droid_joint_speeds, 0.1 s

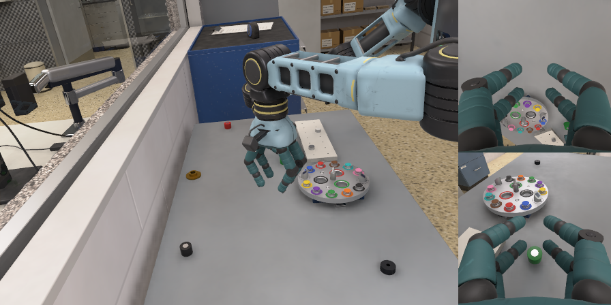R joints 37 33 -37 59 111 -97 -13, 461 -154 64, -32 87 -39, 94 35 0, 21, tips 19 -19 131, 19 19 131, -19 19 131, -19 -19 131. L joints 86 38 -90 92 -94 88 22, 507 153 145, 0 1 -100, 84 -54 0, 30, tips 18 23 131, 19 -23 131, -19 -22 131, -19 23 131. Torso joints 657. Base. Camera 540 767 531, 7 -88 -46, -99 -2 -11

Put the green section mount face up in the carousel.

[0.00, 0.00, 0.00, -0.01, 0.00, 0.00, 0.00, 0.81, 0.000, 0.000, 0.000, 0.000, 0.000, 0.000, 0.000, 0.000, 0.000, 0.000, 0.000, 0.000, 0.00, 0.00, 0.00, 0.00, 0.00, 0.00, 0.00, 0.73, 0.000, 0.000, 0.000, 0.000, 0.000, 0.000, 0.000, 0.000, 0.000, 0.000, 0.000, 0.000, 0.000, 0.000, 0.000, 0.00]
